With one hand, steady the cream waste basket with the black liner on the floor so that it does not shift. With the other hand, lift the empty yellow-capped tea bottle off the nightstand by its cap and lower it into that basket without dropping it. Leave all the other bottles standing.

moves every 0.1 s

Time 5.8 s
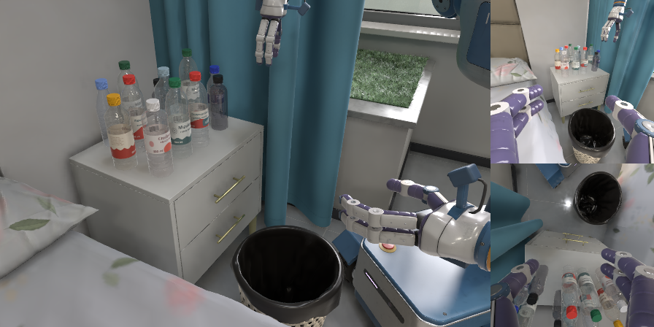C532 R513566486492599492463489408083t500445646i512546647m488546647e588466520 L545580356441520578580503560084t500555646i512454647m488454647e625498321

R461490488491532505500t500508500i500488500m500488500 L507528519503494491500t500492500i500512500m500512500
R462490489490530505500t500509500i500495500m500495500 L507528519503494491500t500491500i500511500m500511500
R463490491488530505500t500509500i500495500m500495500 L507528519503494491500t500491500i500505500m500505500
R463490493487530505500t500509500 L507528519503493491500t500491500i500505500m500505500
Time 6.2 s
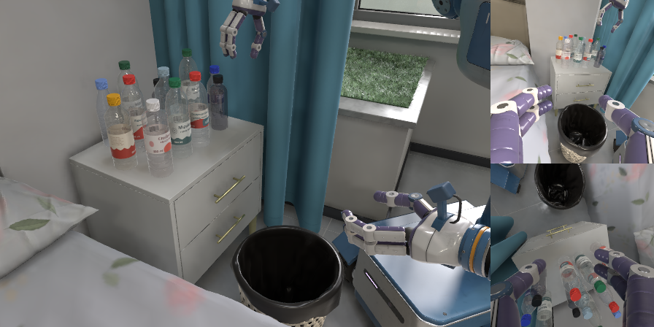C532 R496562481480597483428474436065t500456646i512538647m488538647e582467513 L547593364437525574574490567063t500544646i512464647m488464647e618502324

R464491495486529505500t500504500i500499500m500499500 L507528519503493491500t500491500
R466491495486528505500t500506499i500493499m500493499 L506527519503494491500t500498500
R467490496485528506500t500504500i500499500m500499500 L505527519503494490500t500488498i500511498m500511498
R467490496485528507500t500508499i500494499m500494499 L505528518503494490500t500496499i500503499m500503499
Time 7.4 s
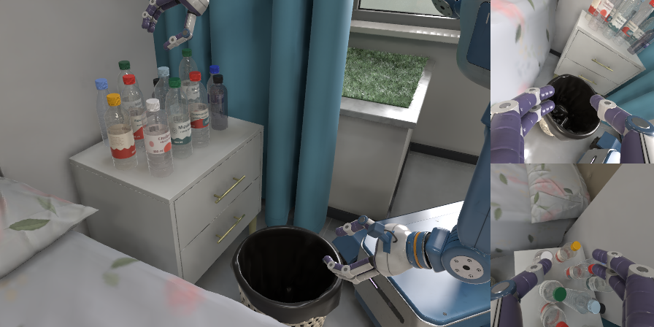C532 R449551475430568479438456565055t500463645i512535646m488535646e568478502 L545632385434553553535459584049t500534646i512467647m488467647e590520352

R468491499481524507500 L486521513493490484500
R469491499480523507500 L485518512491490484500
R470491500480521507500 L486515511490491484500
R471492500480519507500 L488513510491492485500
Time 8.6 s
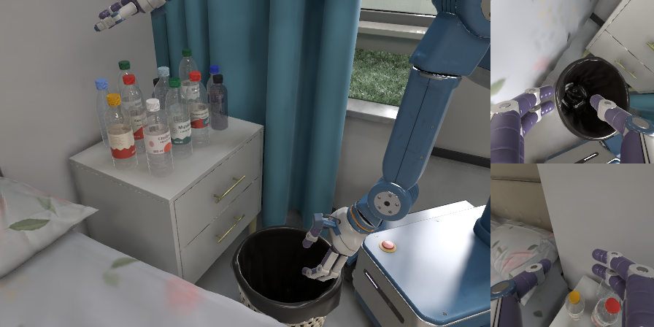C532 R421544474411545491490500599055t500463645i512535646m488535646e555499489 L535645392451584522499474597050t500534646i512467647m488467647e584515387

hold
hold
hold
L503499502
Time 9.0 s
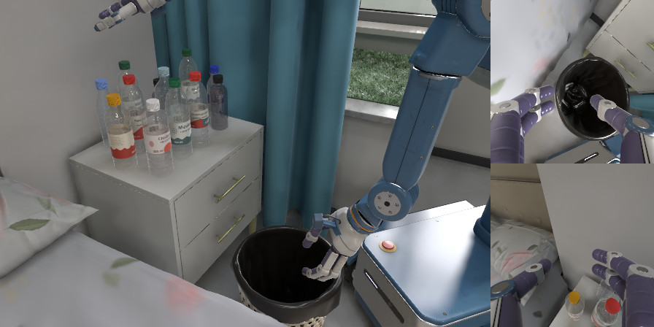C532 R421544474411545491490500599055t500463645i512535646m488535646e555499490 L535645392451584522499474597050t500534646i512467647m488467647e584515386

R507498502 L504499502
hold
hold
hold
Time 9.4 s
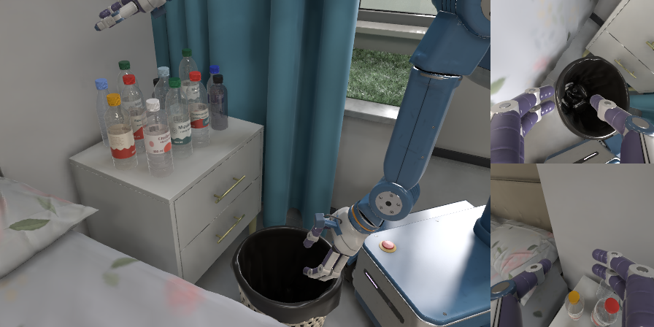C532 R421544475411545491490500599055t500463645i512535646m488535646e555499490 L535645392451584522499474597050t500534646i512467647m488467647e584515387

hold
R506503501e491529493 L502503501e498514493
R507510501e491536493 L502510501e498521493
R506518501e491544493 L502518502e499528493
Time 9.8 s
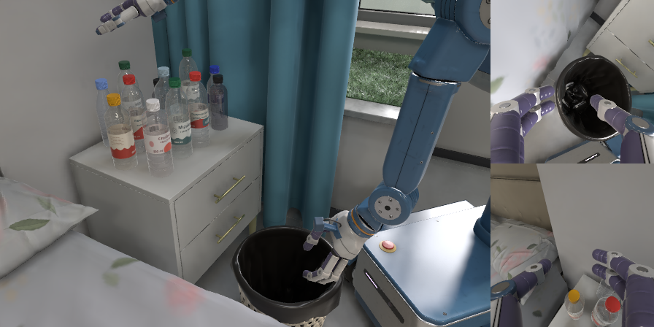C532 R421548475411545491490500599055t500463645i512535646m488535646e555500490 L535648392451584522499474597050t500534646i512467647m488467647e584518386

R506523501e491548493 L502524502e498534492
R506526501e491549493 L501526501e498537492
R506524501e491548493 L502524501e498534492
R506521501e491547493 L502521502e498532493
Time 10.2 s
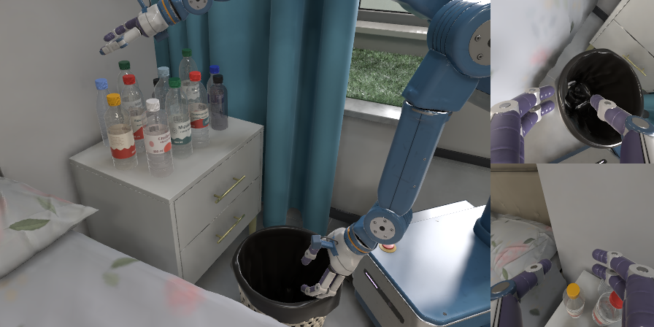C532 R421559475411545491490500599055t500463645i512535646m488535646e555511490 L535659392451584522499474597050t500534646i512467647m488467647e584528386

R506518501e492545493 L502518502e499529494
R506519501e492545493 L502518501e499529494
R506518501e492545493 L502519501e499530494
R506519501e492545494 L501520501e499531494
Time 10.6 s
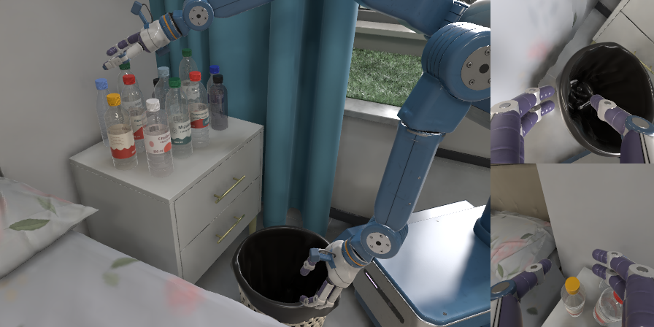C532 R421567475411545491490500599055t500463645i512535646m488535646e555520489 L535667392451584522499474597050t500534646i512467647m488467647e584537386

R506518501e492545494 L501518501e499529495
R506513501e493541494 L502512501e499523496
L502505502
hold
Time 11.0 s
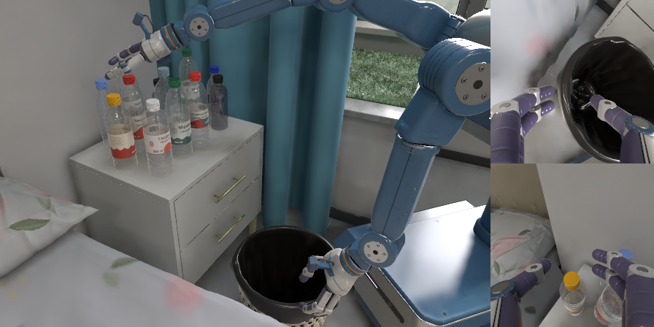C532 R421572475411545491490500599055t500463645i512535646m488535646e555527490 L535672392451584522499474597050t500534646i512467647m488467647e584543387

hold
hold
hold
R505507500500500499500t500505500i500496500m500496500 L501509501t500495500i500506500m500506500
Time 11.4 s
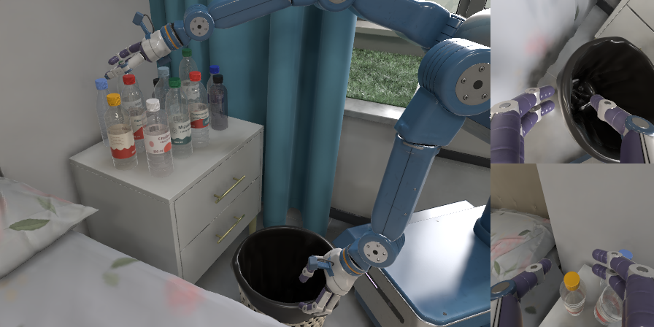C532 R421572475411545491490500599055t500463645i512535646m488535646e555527489 L535672392451584522499474597049t500534646i512468647m488468647e584543387

R505516500500500498500 L499519502501500500500i500510500m500510500
R504524499501501498500i500496500m500496500 L498528503t500495500i500505500m500505500
R503526500t500503500 L497533504t500494500i500505500m500505500
R503525500t500509498i500493499m500493499 L498532504500500500500t500494500i500503500m500503500
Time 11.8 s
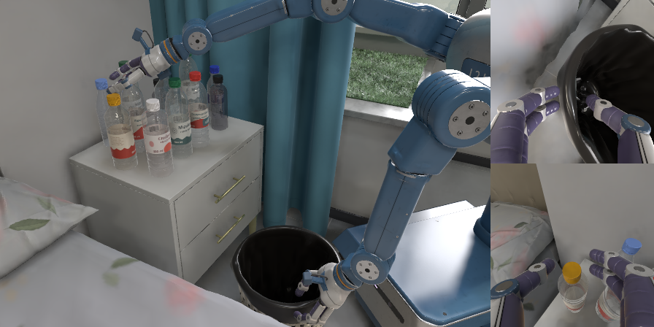C532 R420582474412547491490500600046t500468645i512531646m488531646e553532488 L533685393452584523499473596035t500527646i512475647m488475647e583554383

R503523501500500500500t500503500i500498500m500498500 L499528504t500496499i500503499m500503499
R504519501t500499501i500500501m500500501 L499523503t500490497i500509498m500509498
R504514501t500496501 L500518503t500499500i500501500m500501500
R506506501 L501509502
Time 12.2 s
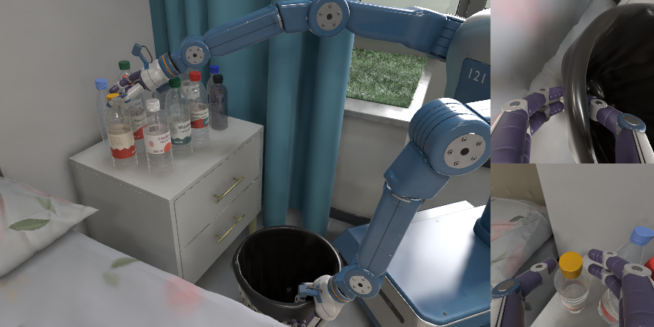C532 R419590474412547491490500599044t500469645i512530647m488530647e551540487 L532695394452585523499474596024t500521645i512480646m488480646e583566382

hold
hold
R507498502
hold
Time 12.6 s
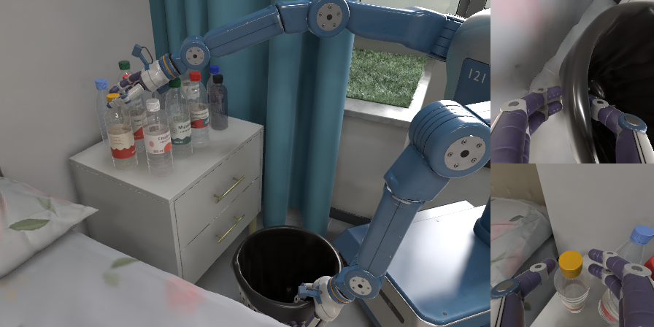C532 R419590474412547491490500599044t500469645i512530647m488530647e551540487 L532695394452585523499474596028t500523645i512478646m488478646e584566381

hold
hold
hold
hold
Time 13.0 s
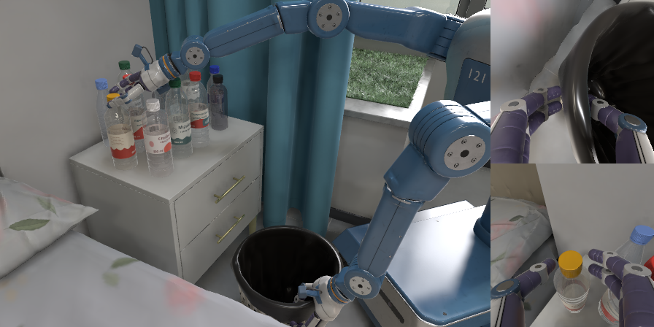C532 R419590474412547491490500599044t500469645i512530647m488530647e551540487 L532695394452585523499474596028t500523646i512478646m488478646e584566382

L501498501
hold
hold
L503499502
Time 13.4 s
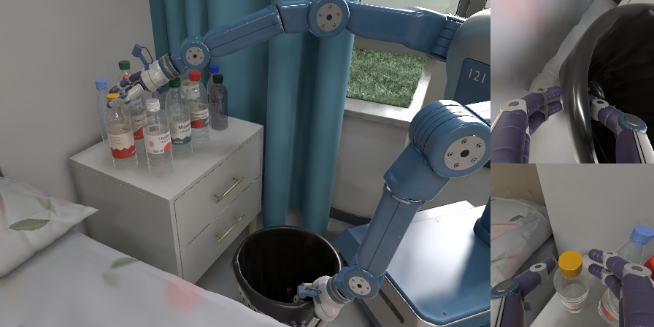C532 R419590474412547491490500599044t500469645i512530647m488530647e551540487 L532695394452585523499474596028t500523646i512478646m488478646e584566381

hold
Rt500505500i500494500m500494500 Lt500495500i500504500m500504500
hold
Rt500505500i500494500m500494500 Lt500495500i500504500m500504500
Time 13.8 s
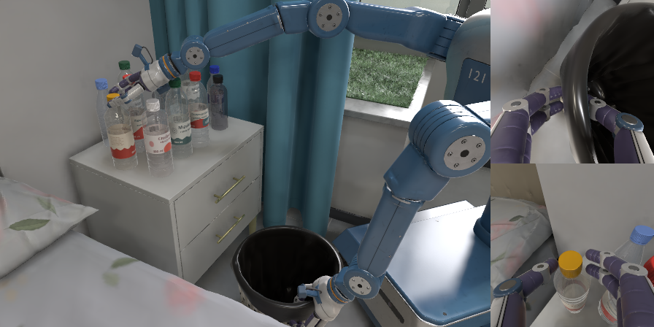C532 R419590474412547491490500599036t500473645i512526647m488526647e551540487 L532695394452585523499474596021t500519646i512481646m488481646e584566382

Rt500505500i500494500m500494500 Lt500495500i500504500m500504500
Rt500505500i500494500m500494500 Lt500495500i500504500m500504500
Rt500505500i500494500m500494500 Lt500495500i500504500m500504500
Rt500499500i500494499m500499499 Lt500495500i500505500m500505500
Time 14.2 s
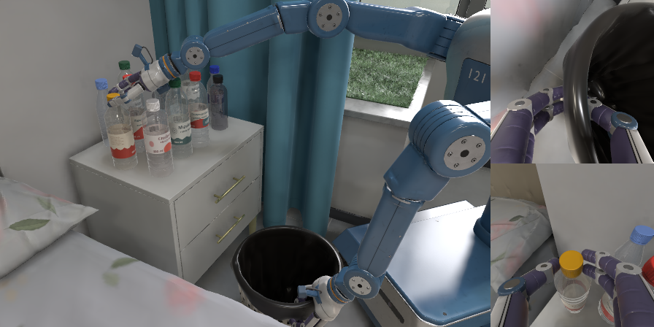C532 R419590474412547491490500599027t500476646i512520647m488521647e551540487 L532695394452585523499474596011t500513646i512485646m488485646e584566382

Rt500503499i500497499m500496499 Lt500495500
Rt500511496i500493497m500492497 Lt500495500i500505500m500505500
Rt500518494i500490496m500488496 Lt500495500i500505500m500505500
Rt500519493i500488495m500487495 Lt500495500i500505500m500505500
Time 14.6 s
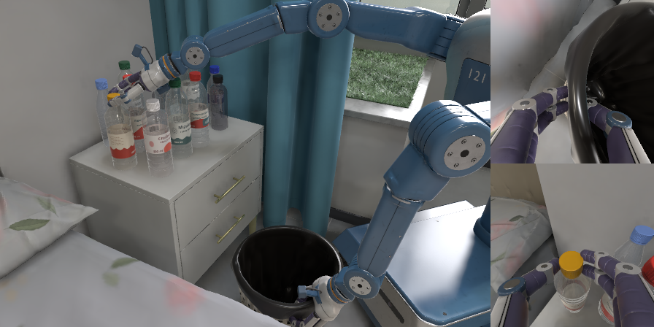C532 R419590474412547491490500599024t500478645i512519646m488520646e551540487 L532695394452585523499474596003t500509646i512490647m488489647e584566382

Rt500517494 Lt500494500i500505500m500506500
Ri500487496m500487496 Lt500498499i500506499m500507499
Ri500488496 Li500507499m500503499
Li500508499
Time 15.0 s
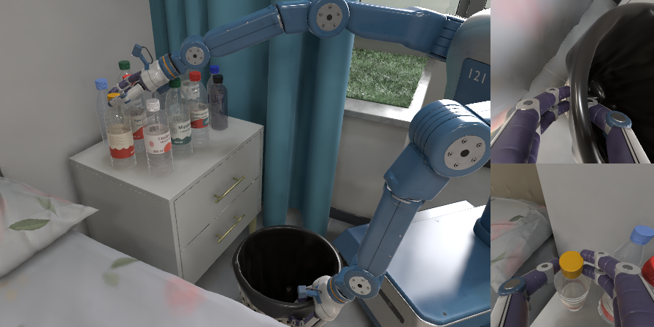C532 R419590474412547491490500599024t500478645i512519646m488519646e551540487 L532695394452585522499474596003t500511647i512492648m488491648e584566382

Li500508499
Lt500492497i500505497m500505498
Lt500485494i500510495m500510496
Lt500479490i500515492m500514494
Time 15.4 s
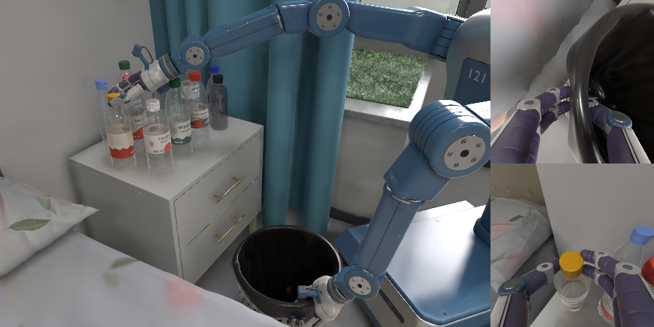C532 R419590474412547491490500599024t500478645i512519646m488519646e551540487 L532695394451585522499474596002t500511647i512492648m488491647e584566382

Lt500478489i500516492m500516493
hold
hold
hold
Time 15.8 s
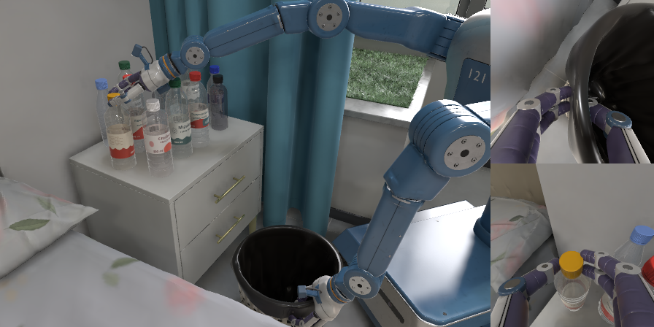C532 R419590474412547491490500599024t500478645i512519646m488519646e551540487 L532695394452585522499474597002t500511647i512493648m488491647e584566382

Lt500472484i500521489m500521490
Lt500470482i500523488m500523489
Li500523487m500523488
Lt500469481
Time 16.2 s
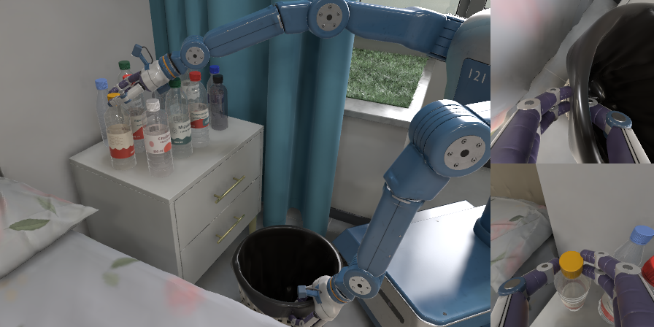C532 R419590474412547491490500599024t500478645i512519646m488519646e551540487 L532695394452585522499474597001t500510647i512493648m488491647e584566382

hold
hold
hold
R507489501
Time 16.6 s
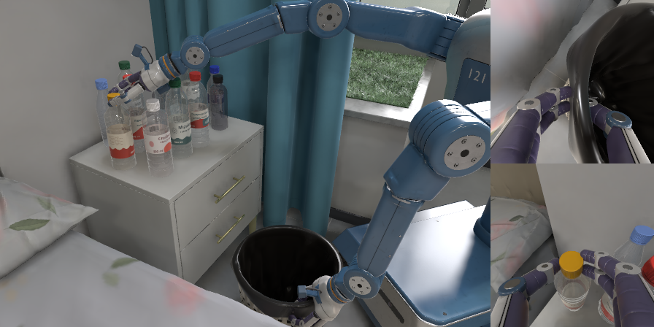C532 R419590474412547491490500599024t500478645i512519646m488519646e551540487 L532695394452585523499474596001t500510647i512493647m488491647e584566382

R507477501
R508466501
R509464500500500500500
R509472495500496500500
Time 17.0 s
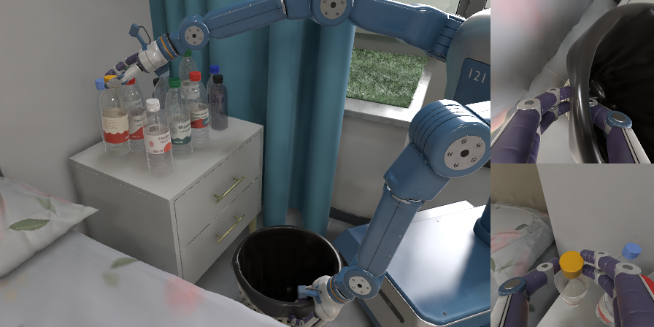C532 R419577473412547490489500599024t500478645i512519646m488519646e552534488 L532695394452585523499474596001t500510647i512493647m488491647e584566382

R510483486499492500500
R513491473499488499500
R516494460500485499500
R521496454501484499500
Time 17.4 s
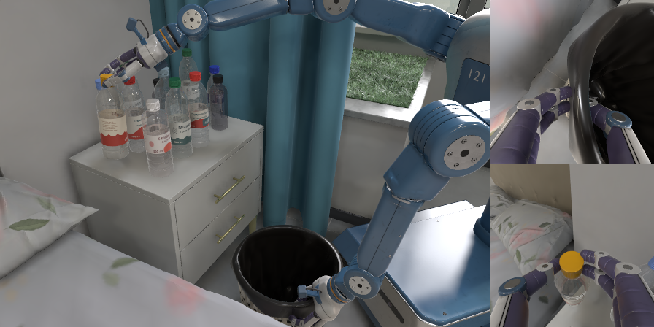C532 R422573459416548475471500596024t500478645i512519646m488519646e553531486 L532695394452585522499474596001t500510647i512493647m488491647e584566382

R527498453501484499500
R536498458501482498500
R543500464501481497500
R548501470501481497500
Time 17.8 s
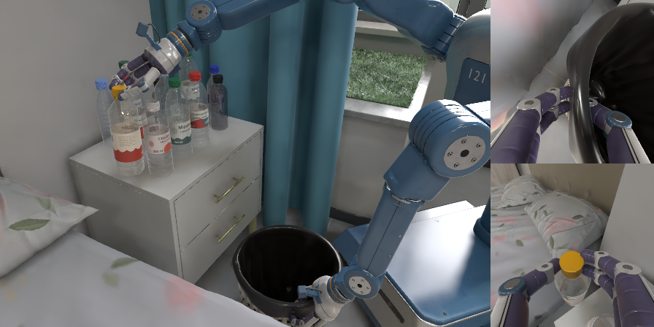C532 R436574441427552456448500585024t500478645i512519646m488519646e558521483 L532695394452585523499474596001t500510647i512493647m488491647e584566382

R550504474501482497500
R552507478500483498500
R553511481500484498500
R551517484500485499500
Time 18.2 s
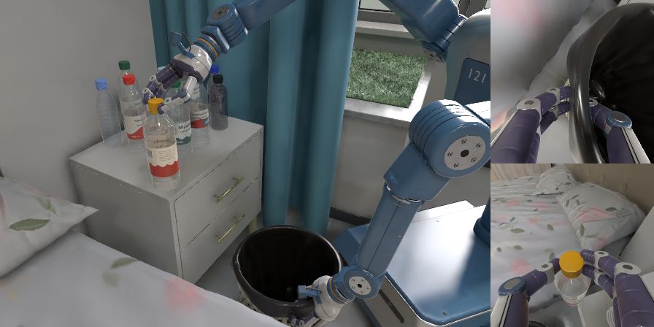C532 R457577431440554441430500571024t500478645i512519646m488519646e565509484 L532695394452585523499474596001t500510647i512493647m488491647e584566382

R549522485500486499500
R547527487500486500500
R546530489501487500500
R546534491501488500500
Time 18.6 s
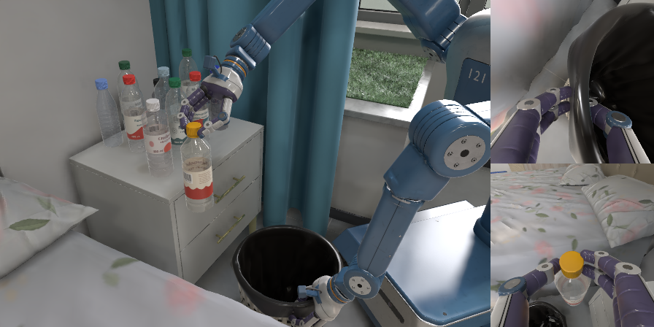C532 R477589425452555431418499557024t500478645i512519646m488519646e568505485 L532695394452585523499474596001t500510647i512493647m488491647e584566382

R545535491500488500500
R543535491499489500500
R542536491499490499500
R542538491499490499500
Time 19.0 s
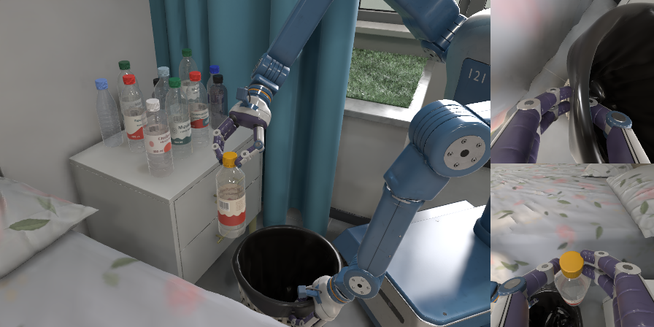C532 R495605421463554424410500544024t500478645i512519646m488519646e567507483 L532695394452585522499474596001t500510647i512493647m488491647e584566382

R540538491499491500500
R538538491499492500500
R537539491499494499500
R531535492500497499500
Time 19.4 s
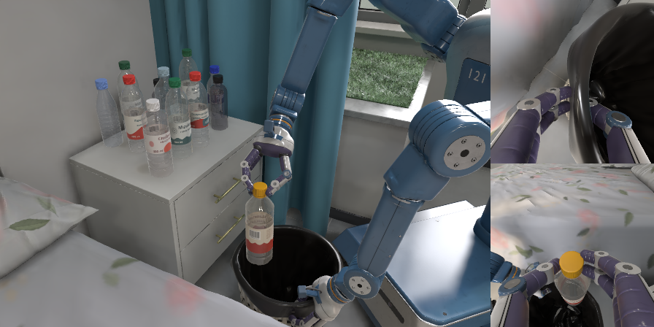C532 R510621417471553420406501535024t500478645i512519646m488519646e563514477 L532695394452585522499474597001t500510647i512493647m488491647e584566382

R524528494501499498500
R514515497
R506505499
hold
